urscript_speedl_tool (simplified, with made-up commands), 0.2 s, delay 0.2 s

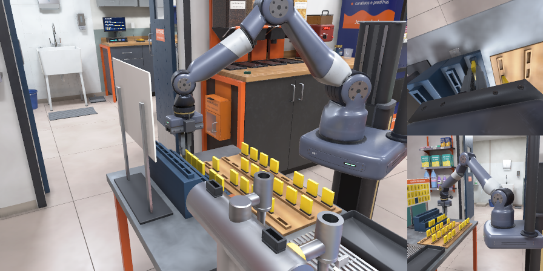R -65 409 947, -1 100 0, 88 1 48, 7. Base. Camera 1281, 0 35 94, 100 1 0

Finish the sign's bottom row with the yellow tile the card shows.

speedl(in_tool([0.000, 0.000, 0.000, 0.00, 0.00, 0.00]), a=5)
rq_move(209)
set_base([0.000, 0.000, 0.00])
